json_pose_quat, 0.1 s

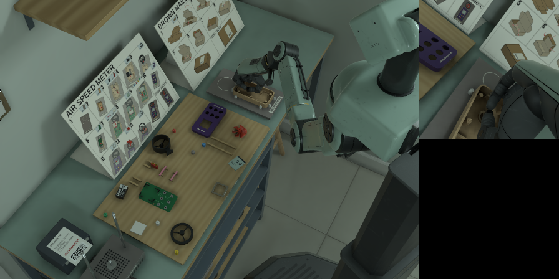R 672 -226 813, 0 0 -100, 92 38 0, 2, tips 22 40 129, 25 68 131, 8 53 79, -14 50 70. Base. Camera -284 667 2288, 47 -35 -81, -61 -79 -1
{"arm": {"position": [0.672, -0.226, 0.813], "rotation": [0.000, 0.557, 0.831, -0.001], "gripper": 0.002, "thumb": [0.022, 0.040, 0.129], "index": [0.025, 0.068, 0.131], "middle": [0.008, 0.053, 0.079], "ring": [-0.014, 0.050, 0.070]}, "base": [0.000, 0.000, 0.000]}

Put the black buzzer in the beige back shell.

{"arm": {"position": [0.672, -0.225, 0.809], "rotation": [-0.012, 0.557, 0.831, 0.013], "gripper": 0.001, "thumb": [0.022, 0.042, 0.128], "index": [0.025, 0.065, 0.130], "middle": [0.008, 0.053, 0.081], "ring": [-0.014, 0.050, 0.072]}, "base": [0.000, 0.000, 0.001]}
